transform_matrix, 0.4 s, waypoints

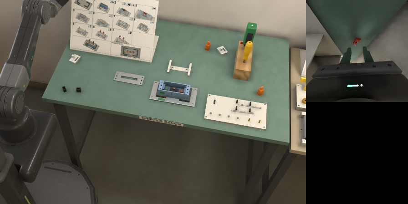R 856 -156 39, 13 -70 -70, 98 19 0, 36. Base. Camera -688 -703 1432, 59 11 -80, 20 -98 2
matrix: -0.133 0.982 0.132 0.856 0.691 0.187 -0.699 -0.156 -0.711 -0.001 -0.703 0.039; gripper: 0.036
base: 0.000 0.000 0.000

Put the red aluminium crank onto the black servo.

matrix: -0.133 0.982 0.132 0.855 0.691 0.187 -0.699 -0.159 -0.711 -0.002 -0.703 0.015
